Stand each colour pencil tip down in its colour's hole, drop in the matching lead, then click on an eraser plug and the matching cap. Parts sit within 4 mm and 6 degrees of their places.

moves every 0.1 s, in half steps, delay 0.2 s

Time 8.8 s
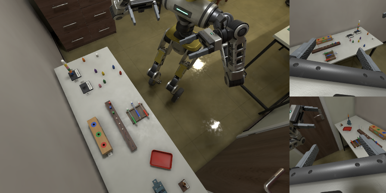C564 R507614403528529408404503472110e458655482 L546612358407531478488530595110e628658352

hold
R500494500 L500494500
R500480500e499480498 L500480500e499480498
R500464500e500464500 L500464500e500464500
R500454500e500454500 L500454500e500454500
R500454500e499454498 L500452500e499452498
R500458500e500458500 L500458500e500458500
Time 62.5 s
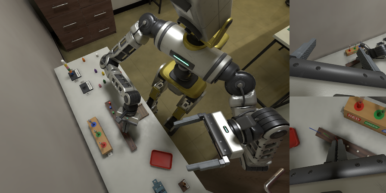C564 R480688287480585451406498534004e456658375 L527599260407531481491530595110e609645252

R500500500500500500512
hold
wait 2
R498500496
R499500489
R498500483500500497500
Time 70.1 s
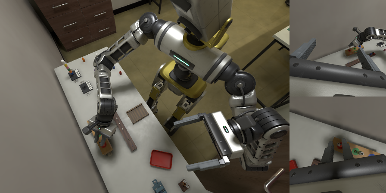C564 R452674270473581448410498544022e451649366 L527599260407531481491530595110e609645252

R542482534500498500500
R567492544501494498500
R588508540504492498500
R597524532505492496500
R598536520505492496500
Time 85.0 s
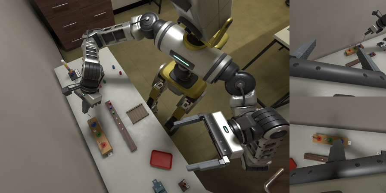C564 R436653299467585458422500563000e439632388 L527599260407531481491530595110e609645252

R498508496
hold
hold
hold
R498506499
R497516500500502500500
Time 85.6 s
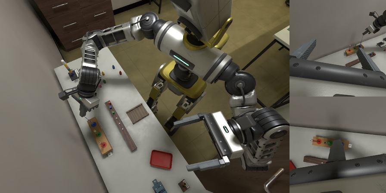C564 R434655298466584458422500563000e439633387 L527599260407531481491530595110e609645252

R499534502
R500548500
R501558498
R500562500
R499556502
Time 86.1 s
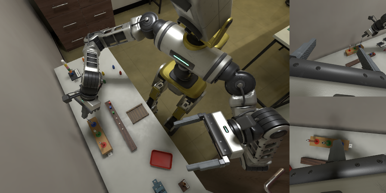C564 R434666297466584459423500564000e441637389 L527599260407531481491530595110e609645252

R502542501498500499500
R502522501
hold
hold
hold
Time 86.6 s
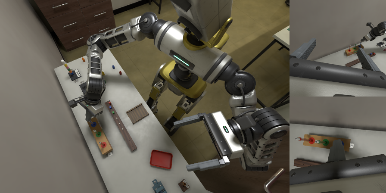C564 R434674298467584458423501563000e442640391 L527599260407531481491530595110e609645252

R500500500500500500522
hold
hold
hold
hold
hold
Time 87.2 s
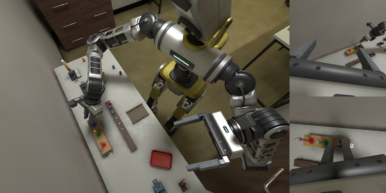C564 R434674298466584458423501563022e442640391 L527599260407531481491530595110e609645252

hold
hold
R508488506
R521478516500498500500
R545482530500492500500
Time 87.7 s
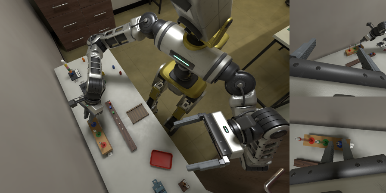C564 R436672299467584458423501563022e442640391 L527599259407531481491530595110e609645252

R573496536503486500500
R589522523503484500500
R591546499500482500500
R589560483500482500500
R584564476503482500500e517536465
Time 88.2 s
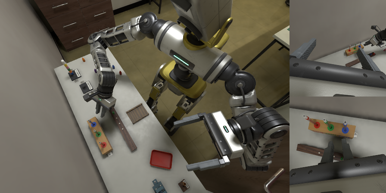C564 R454675303472585455416500554022e443643394 L527599260407531481491530595110e609645252

R581564474503482500500
R577560476500482500500
R559546482500482500500
R537528488500482500500
R518512493
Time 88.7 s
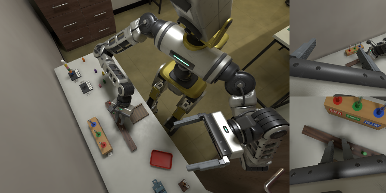C564 R475692297480585451407499538022e449652386 L527599260407531481491530595110e609645252

hold
hold
hold
R496512495
R494524488
R493532482501498498500
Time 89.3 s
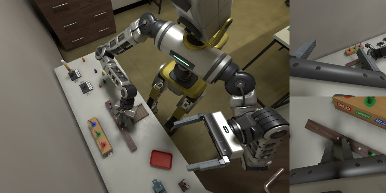C564 R476693297481585451406500535022e450653385 L527599260407531481491530595110e609645252

R493534480
R495532481500500500500
R495524486
R496512492
R498504496
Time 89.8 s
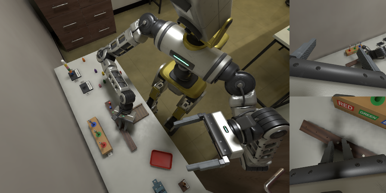C564 R474702292482585451406500534022e452656383 L527599259407531481491530595110e609645252

hold
R500500500
R500500500500500500478
hold
hold
hold
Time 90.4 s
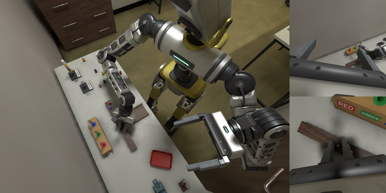C564 R474702291482585451406500534008e452656383 L527599260407531481491530595110e609645252

hold
hold
R500488500
R500472500
R497448498500502500500
R492428494500504500500
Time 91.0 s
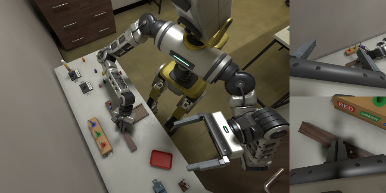C564 R474699291482585451406500534005e451655382 L527599260407531481491530595110e609645252

R484418488500506500500
R474414478500506500500
R460420467500506500500
R449432458500506500500e485458463
R441450452500506500500
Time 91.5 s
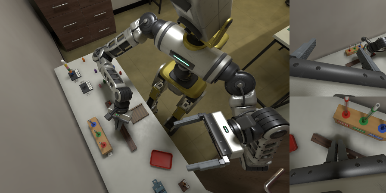C564 R467677285479585452408500539005e447647376 L527599260407531481491530595110e609645252

R439466451500504500500
R452482461500504500500
R469492474500506500500
R486498489
hold
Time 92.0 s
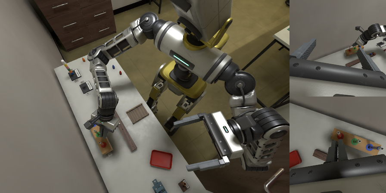C564 R455670275478586453410500544005e446641368 L527599260407531481491530595110e609645252

hold
hold
R493502487
R486502472499500502500
R484504468
R487506475
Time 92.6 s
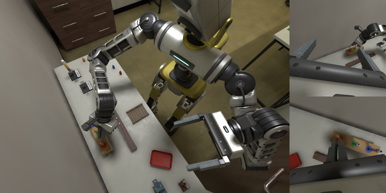C564 R453670272477585453410500544005e447640366 L527599260407531481491530595110e609645252

R491510485
R496514495
R500520500503500500500
R499524502504500498500
R499522502
